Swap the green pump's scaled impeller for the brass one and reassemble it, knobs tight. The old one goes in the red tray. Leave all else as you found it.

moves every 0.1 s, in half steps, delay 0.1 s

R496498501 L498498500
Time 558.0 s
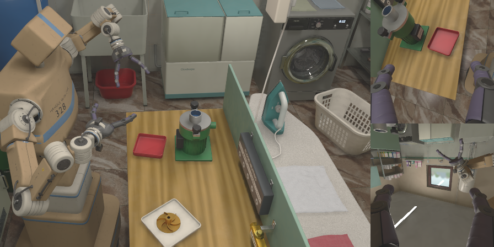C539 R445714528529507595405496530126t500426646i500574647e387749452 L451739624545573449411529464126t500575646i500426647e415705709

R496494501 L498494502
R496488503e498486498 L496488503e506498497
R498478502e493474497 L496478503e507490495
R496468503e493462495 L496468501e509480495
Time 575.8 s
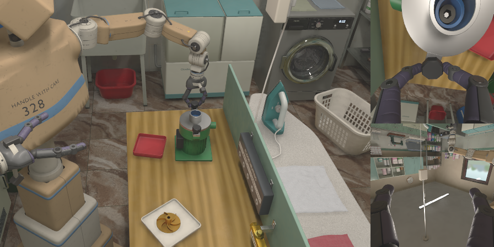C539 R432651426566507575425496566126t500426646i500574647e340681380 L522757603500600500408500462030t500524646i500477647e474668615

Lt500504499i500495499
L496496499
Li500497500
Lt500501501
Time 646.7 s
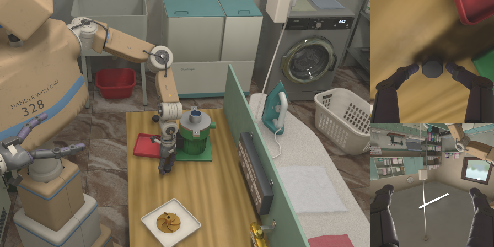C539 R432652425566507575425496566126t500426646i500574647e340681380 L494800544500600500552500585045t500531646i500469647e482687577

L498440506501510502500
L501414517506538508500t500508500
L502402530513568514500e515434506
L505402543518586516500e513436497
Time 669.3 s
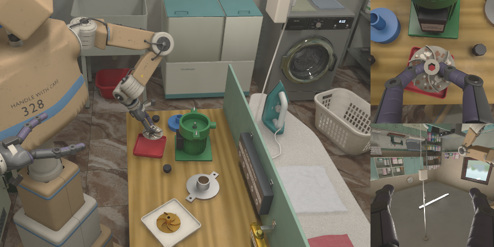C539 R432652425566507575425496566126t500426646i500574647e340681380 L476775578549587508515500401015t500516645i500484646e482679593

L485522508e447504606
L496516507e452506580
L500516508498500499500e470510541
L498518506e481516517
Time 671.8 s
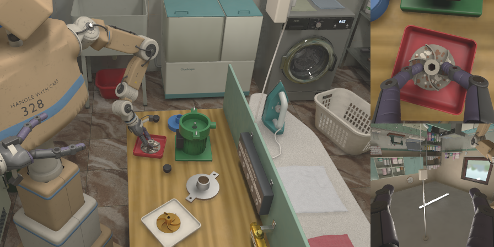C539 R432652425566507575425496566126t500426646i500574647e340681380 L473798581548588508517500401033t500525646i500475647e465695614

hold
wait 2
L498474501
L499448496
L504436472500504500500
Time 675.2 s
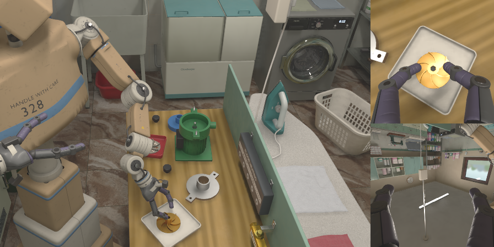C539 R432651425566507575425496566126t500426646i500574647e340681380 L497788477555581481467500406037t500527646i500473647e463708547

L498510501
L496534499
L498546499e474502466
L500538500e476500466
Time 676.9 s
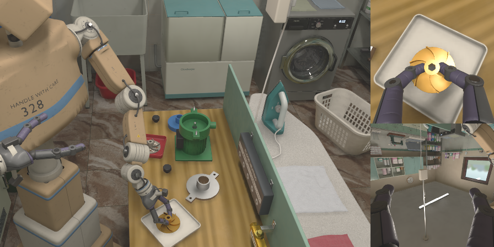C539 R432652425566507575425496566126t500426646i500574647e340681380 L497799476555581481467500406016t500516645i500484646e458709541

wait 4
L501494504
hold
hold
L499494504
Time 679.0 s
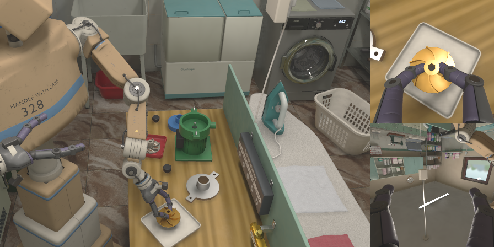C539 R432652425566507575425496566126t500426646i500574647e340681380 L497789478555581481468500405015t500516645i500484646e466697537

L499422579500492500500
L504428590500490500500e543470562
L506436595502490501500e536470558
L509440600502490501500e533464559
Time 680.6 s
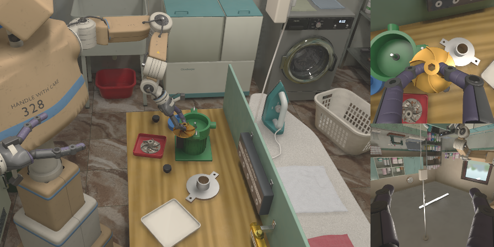C539 R432651425566507575425496566126t500426646i500574647e340681380 L511750558558581498496500400015t500516645i500484646e479666607

L541502591500494500500
L538518579501494498500
L528528556501494498500
L516530532
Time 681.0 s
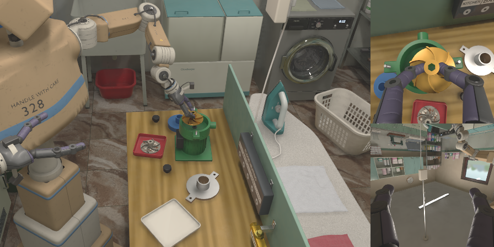C539 R432651426566507575425496566126t500426646i500574647e340681380 L520751577558582501502500400015t500516645i500484646e466666625

L505524512
L497510503
L496500501
L496496501
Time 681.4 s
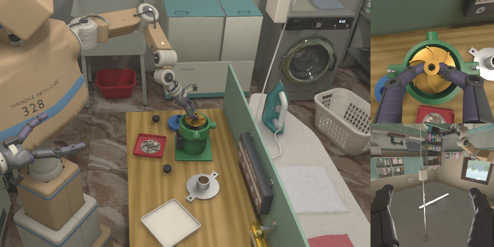C539 R432652426566507575425496566126t500426646i500574647e340681380 L522757582558581502504500400015t500516645i500484646e465668626

hold
hold
hold
L497496497e507494490
L497496495
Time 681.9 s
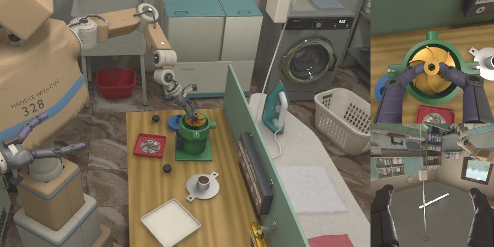C539 R432652426566507575425496566126t500426646i500574647e340681380 L522757582558581502504500400015t500516645i500484646e465668626

hold
hold
L496496501
hold
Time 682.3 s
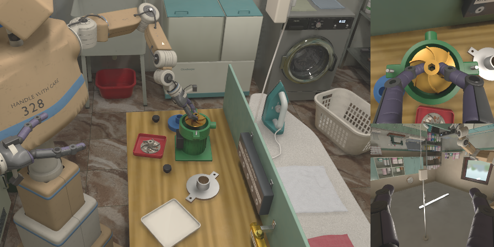C539 R432651426566507575425496566126t500426646i500574647e340681380 L522757581558581502504500400015t500516645i500484646e466667625

L496498501500498500500
L498504501
L498508501
L498512501
L498512501
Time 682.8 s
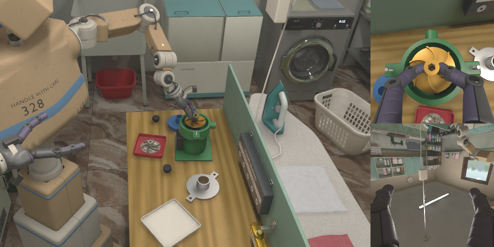C539 R432652426566507575425496566126t500426646i500574647e340681380 L522758581558581503504500400015t500516645i500484646e466668625

L496512501
L496514499
L498516499
L498516501
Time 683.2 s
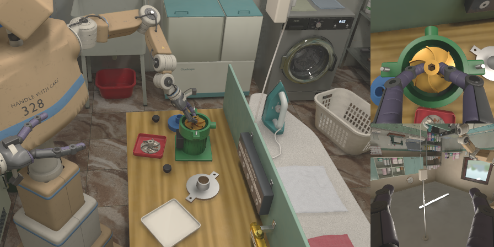C539 R432651426566507575425496566126t500426646i500574647e340681380 L522762581558581502504500400015t500516644i500484646e467669624

L496516501
L498516501
L498516501
L498516499
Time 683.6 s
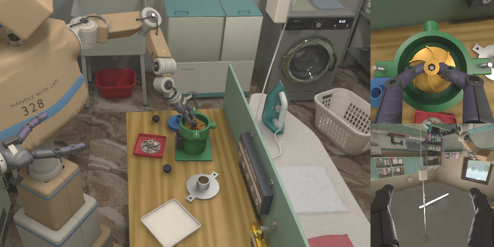C539 R432652426566507575425496566126t500426646i500574647e340681380 L522766581558581503504500400015t500516644i500484646e468671622

L498522501
L497524503
L497528503
hold
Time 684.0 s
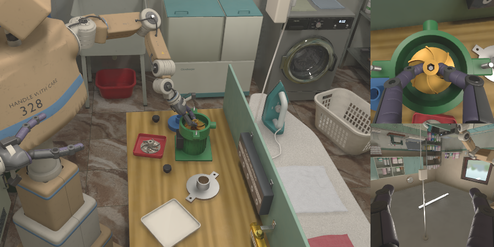C539 R431652425566507575425496566126t500426646i500574647e340681380 L522766581560580503505499400015t500514643i500482646e468671622

hold
hold
L496518507
L496508507t500479490i500538480
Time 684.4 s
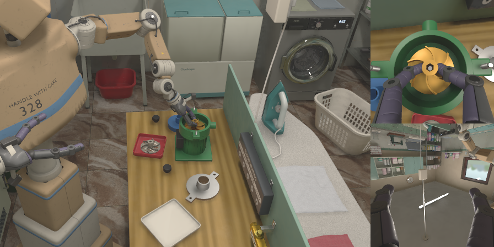C539 R431652425566507575425496566126t500426646i500574647e340681380 L522767581560580502505499400015t500513642i500481646e468672622

L496504505t500492497i500514495
L496502505t500501500i500499501
L496500505t500503499i500497500
Lt500504500i500496500
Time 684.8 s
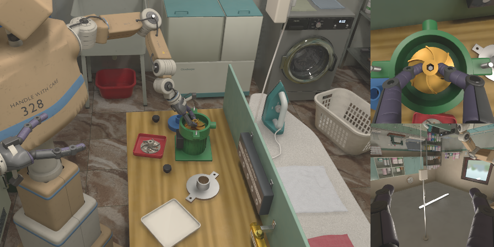C539 R432652425566507575425496566126t500426646i500574647e340681380 L522766581558581502504500400019t500515643i500480647e468671622

Lt500508502i500494500
Lt500511503i500493500
L498496501t500515503i500491500
L498474499t500513502i500492500
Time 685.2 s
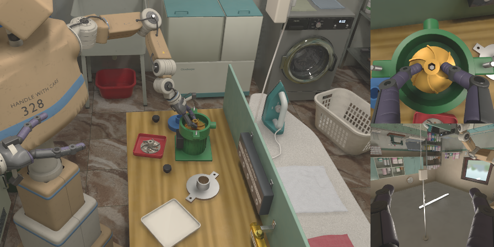C539 R432651426566507575425496566126t500426646i500574647e340681380 L522767581558581502504500400035t500525645i500474646e468671622

L492452500500498500500t500506500
L463448500500494500500t500501500
L430456499500490500500
L406474502499486502500
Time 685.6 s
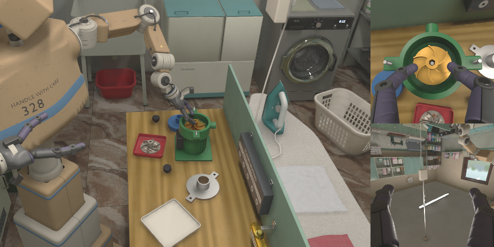C539 R432651426566507575425496566126t500426646i500574647e340681380 L517759581558581504507500400050t500533646i500467646e466669625

L398490508501484502500
L397508519501482502500e527510470
L405518527502482501500
L422528542499482502500
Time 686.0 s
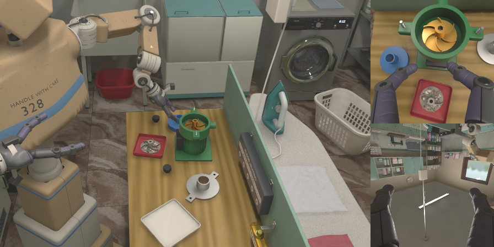C539 R432652426566507575425496566126t500426646i500574647e340681380 L496758584556582510518500402049t500533646i500467646e467669624

L442536550499484502500e462512539
L457538556501486502500e431502568
L483530553499488502500e426490562
L504524551500490500500
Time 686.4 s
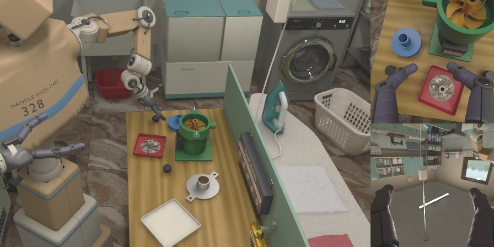C539 R432651426566507575425496566126t500426646i500574647e340681380 L485765594554583517529500404049t500533646i500467646e461672629

L512522547498492499500
L522528554498490501500
L539536567498486501500
L550540572500484500500
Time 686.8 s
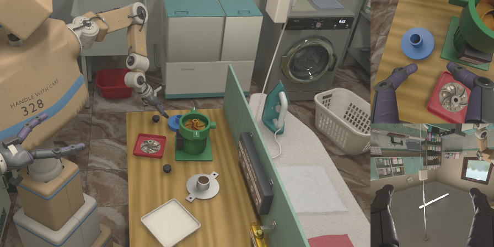C539 R432652425566507575425496566126t500426646i500574647e340681380 L489771605552583520537500407049t500533646i500467646e453670635

L557540572500484500500
L553534561499488502500
L548530549499490502500
L536526535500492500500
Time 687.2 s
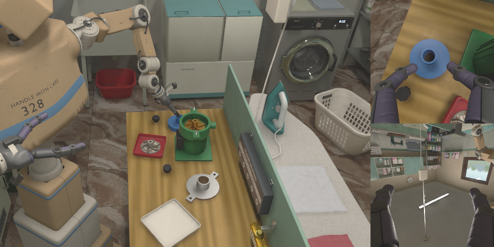C539 R432651426566507575425496566126t500426646i500574647e340681380 L501780620548584525546500411049t500533646i500467646e455671634

L523520521500494500500
L512512510
hold
L498498501
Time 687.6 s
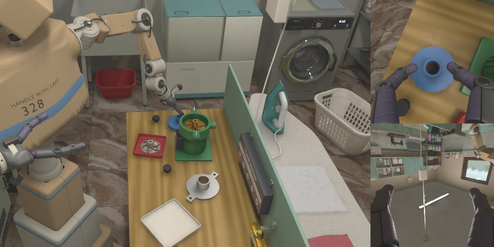C539 R432651426566507575425496566126t500426646i500574647e340681380 L506784623547584527549500413049t500533646i500467646e458674631

hold
hold
hold
L498522499
L499544498
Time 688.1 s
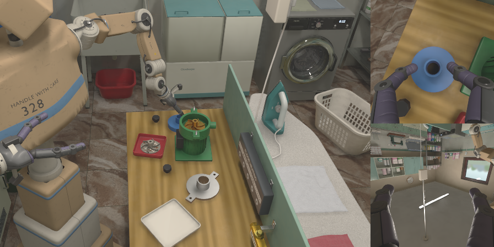C539 R432651426566507575425496566126t500426646i500574647e340681380 L505784624547584527549500413049t500533646i500467646e459674631

L498548499
L498534499
L496518499
hold
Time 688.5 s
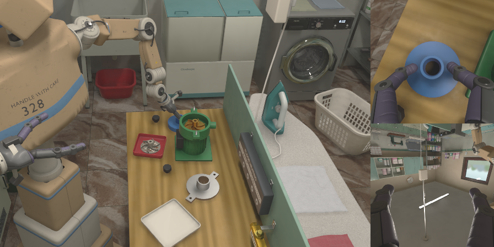C539 R432651426566507575425496566126t500426646i500574647e340681380 L506794623547584527549500413049t500533646i500467646e462680626

hold
Lt500494500i500505500
Lt500488500i500512500
L499498502
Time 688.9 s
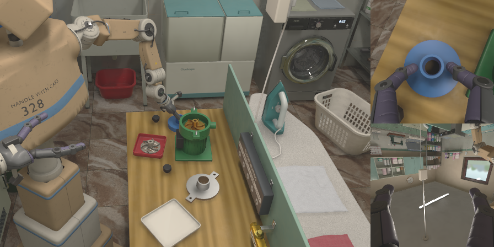C539 R432651426566507575425496566126t500426646i500574647e340681380 L505794623547584527549500413044t500530646i500469646e462681625

Lt500495499i500508499
Lt500490496i500517494
Lt500483493i500527489
Lt500481493i500527489
Lt500480493i500528489
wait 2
L496474499
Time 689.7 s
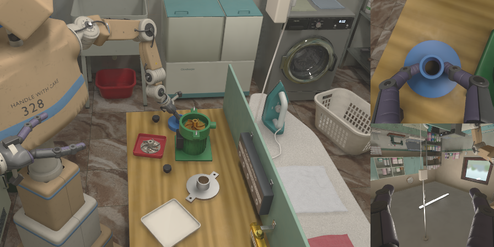C539 R432651426566507575425496566126t500426646i500574647e340681380 L506794623547584527549500413032t500524645i500475646e462681625

L496446499501502498500
L493422494501508498500
L487406488500512500500
L481398480500512500500
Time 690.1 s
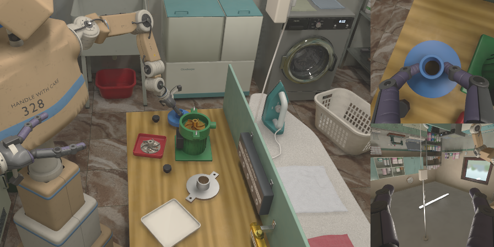C539 R432651426566507575425496566126t500426646i500574647e340681380 L505783623549584526546500411032t500524645i500475646e459675630

L477400473500514500500
L474404461500514500500
L472410453500516500500
L473418442498516499500
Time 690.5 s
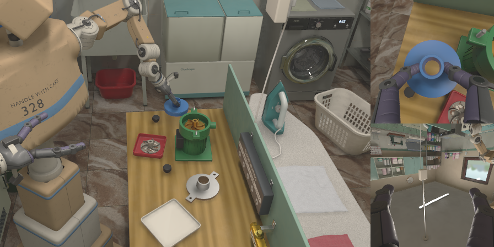C539 R432651426566507575425496566126t500426646i500574647e340681380 L500762616551584520537500407032t500524645i500475646e447664639

L475424433500516500500
L487434421500516500500
L505444416500516500500
L530460417500514500500
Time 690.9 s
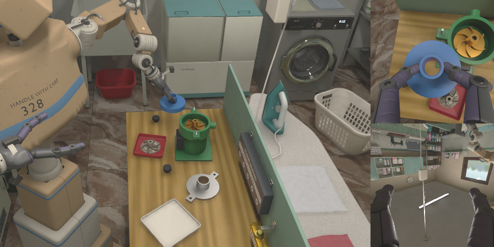C539 R432651426566507575425496566126t500426646i500574647e340681380 L496747601553584513525500403032t500524645i500475646e446662640

L553478423502514501500
L571498433502514501500
L579510448500514500500e544510461
L572518466498510499500e529504473
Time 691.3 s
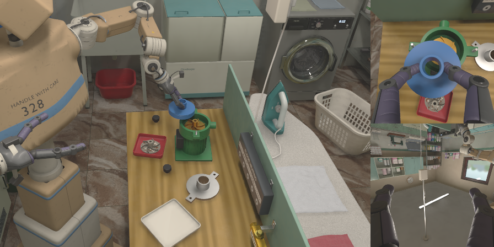C539 R432652425566507575425496566126t500426646i500574647e340681380 L509745585554584508515500401032t500524645i500475646e461667630

L562520480498508499500
L544522492501506498500
L524518496501504498500
L509510498
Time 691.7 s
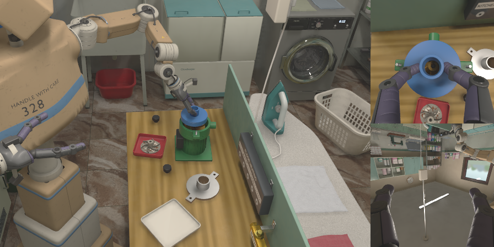C539 R432651426566507575425496566126t500426646i500574647e340681380 L521750581554584506510501400032t500524645i500475646e466668625

hold
L498498501
hold
L498498501499500502500
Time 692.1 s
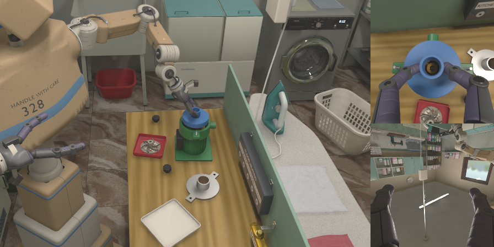C539 R432651426566507575425496566126t500426646i500574647e340681380 L522751581555584505509500400032t500524645i500475646e466668625

L500498500497502510500
L502500501498502516500
L504502501499500516500
L504504501499500512500
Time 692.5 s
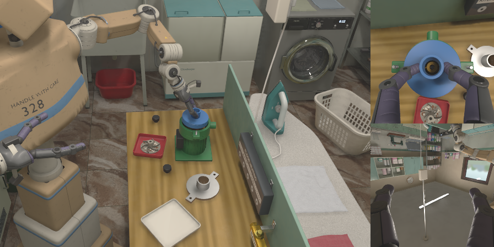C539 R432651426566507575425496566126t500426646i500574647e340681380 L522752581548588504508500400032t500524645i500475646e467668624

L504502499498500506500
L506500502
L504500501501500498500
L498504501502500492500
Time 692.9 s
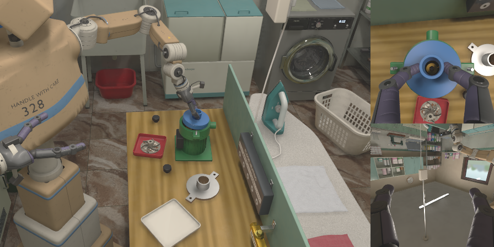C539 R432651426566507575425496566126t500426646i500574647e340681380 L524753581544590503508500400032t500524645i500475646e468668623

L494508500501500490500
L492508500501500488500
L490506499501500488500
L490506499501500490500
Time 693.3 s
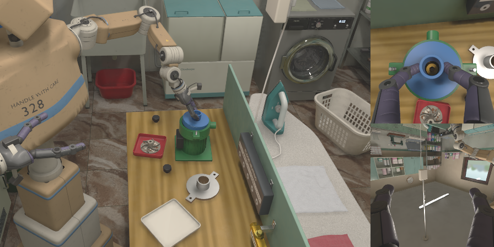C539 R432651426566507575425496566126t500426646i500574647e340681380 L523755581550586504508500400032t500524645i500475646e467669623

L489508501500500492500
L494506500
L496506501
L498506499
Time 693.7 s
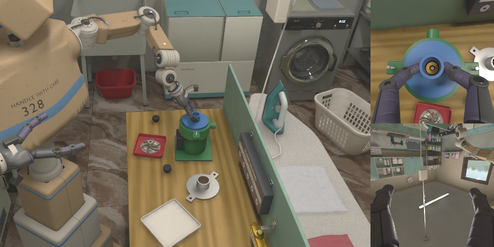C539 R432651426566507575425496566126t500426646i500574647e340681380 L522757581554584505508500400032t500524645i500475646e466670624

L498506499
L496506499
L496508501
L498508501
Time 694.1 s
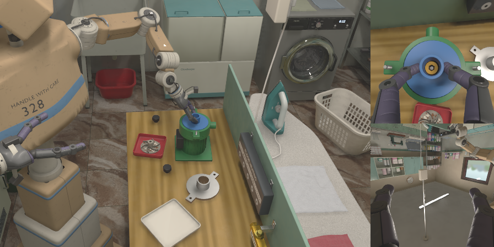C539 R432651426566507575425496566126t500426646i500574647e340681380 L522759581554584505508500400032t500524645i500475646e466671624

L498506501
L498506501
L498506501
hold
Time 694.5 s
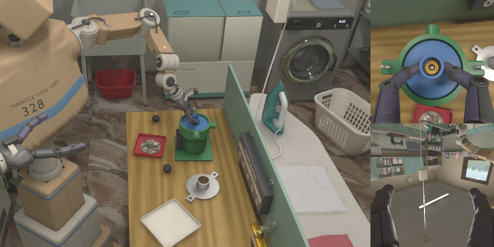C539 R432651426566507575425496566126t500426646i500574647e340681380 L522761581554584505508500400032t500524645i500475646e467672624

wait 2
L498500501t500485495i500522493
Lt500495499i500508499
L498498501t500501500i500499500
Lt500503500i500497500
Lt500505500i500495500
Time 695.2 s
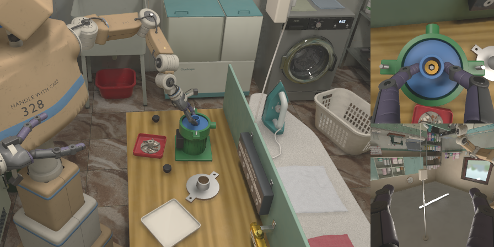C539 R432652425566507575425496566126t500426646i500574647e340681380 L522761581554584505508500400036t500526646i500473646e467672624

Lt500508500i500493500
Lt500506500i500495500
hold
hold
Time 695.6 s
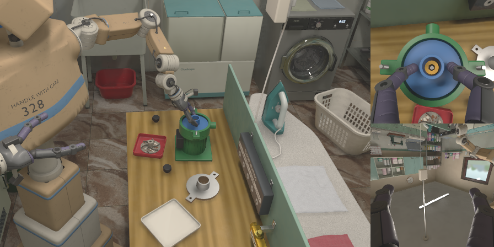C539 R432651426566507575425496566126t500426646i500574647e340681380 L522762581554584505508500400049t500533646i500467646e467672623

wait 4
L498498501
hold
hold
hold
L498474501t500507500i500493500
L501452496
L519448470500506500500
L538464440500512500500
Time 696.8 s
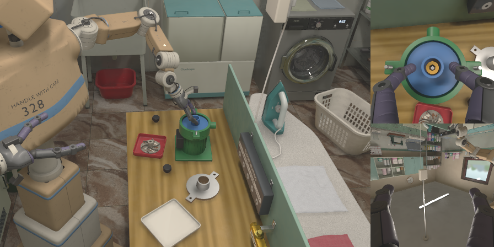C539 R432651426566507575425496566126t500426646i500574647e340681380 L522757581554584505508500400059t500538646i500463646e466671624

L546486417501516498500
L540506410501518498500
L531518405499520498500
L521526404499522498500
